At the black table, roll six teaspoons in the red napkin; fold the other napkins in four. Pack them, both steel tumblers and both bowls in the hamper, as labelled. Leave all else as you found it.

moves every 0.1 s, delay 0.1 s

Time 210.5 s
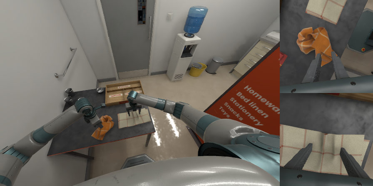C551 R487701355500600499598500522097e566628322 L425674316500600500566500425031e365618258 E488550

R502503520501501500500e494492508
R502507513
R501511506
R501511502
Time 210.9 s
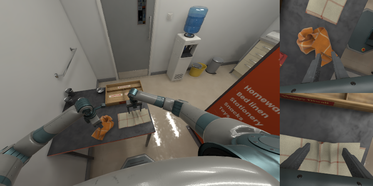C551 R488703361500600500598500520099e564626324 L425674316500600500566500425031e365618258 E488550

R501510500
R501507500
R501505499
R501503499
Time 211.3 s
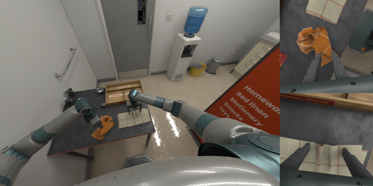C551 R488706362500600500598500520099e563627323 L425674316500600500566500425031e365618258 E488550

R501502499500500500506
R502501499
R503500499500500500514
hold
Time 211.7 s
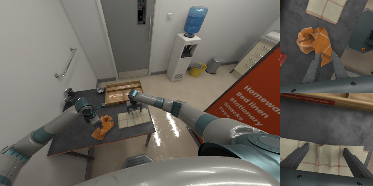C551 R488707362500600500598500520113e562627323 L425674316500600500566500425031e365618258 E488550

R504500499500501500507
R504500499
R504500499500500500507
R504500499
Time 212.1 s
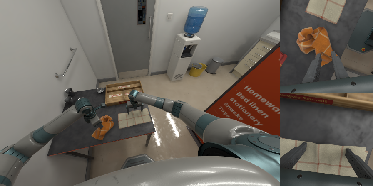C551 R489707362500600500598500520126e563627323 L425674316500600500566500425031e365618258 E488550

hold
R503500499
hold
hold
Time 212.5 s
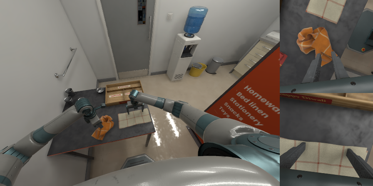C551 R489707362500600500598500520126e564627323 L425674316500600500566500425031e365618258 E488550

hold
R500494498
R498487497500500500497
R495481495
R491479493500500500489
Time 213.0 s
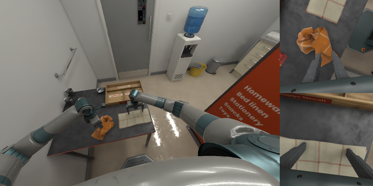C551 R489705361500600500598500520123e565627323 L425674316500600500566500425031e365618258 E488550

R486483490
R479489487500500500484
R472495484
R467498481500500499483
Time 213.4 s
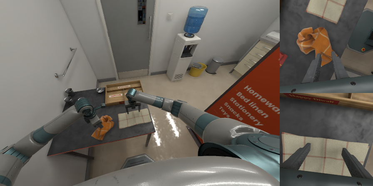C551 R484700358500600500598500520096e562626324 L425674316500600500566500425031e365618258 E488550

R463499479
R463499478500500499483e465501497
R463499478e465501497
R463499479501500499487
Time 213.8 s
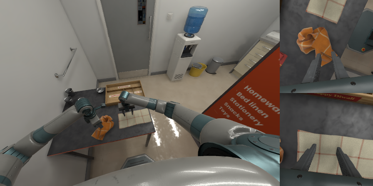C551 R472700351502600500598498520062e552628322 L425674316500600500566500425031e365618258 E488550

R465499480
R467499481501500500491
R473501484500500500500
R479505487
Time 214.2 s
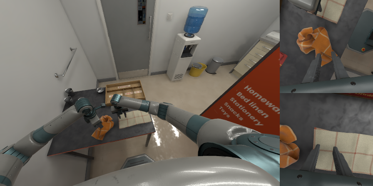C551 R460700345503600501598497520040e541628320 L425674316500600500566500425031e365618258 E488550

R486510491
R491513494
R496514497
R498512498
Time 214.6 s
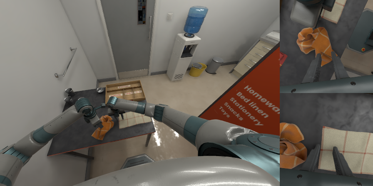C551 R454704342503600500598497520040e534629318 L426674316500600500566500425031e365618258 E488550

R500509499
R500505499
R501503500
R501502500
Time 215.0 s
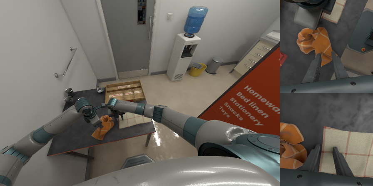C551 R454707342503600500598497520040e533629317 L426674316500600500566500425031e365618258 E488550

hold
R501500499
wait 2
R503500500500500500495
R504500500500500500489
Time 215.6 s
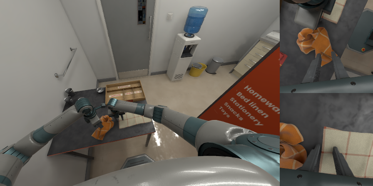C551 R454707342503600500598497520040e533629317 L425674316500600500566500425031e365618259 E488550

R505500500
R505500500500500500495
R506500500
R505500500500500500495
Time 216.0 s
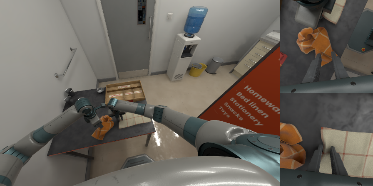C551 R455707342503600500598497520024e534630317 L426674316500600500566500425031e365618259 E488550

R506500500
R505501500500500500494
R506501500
R505501500500500500496
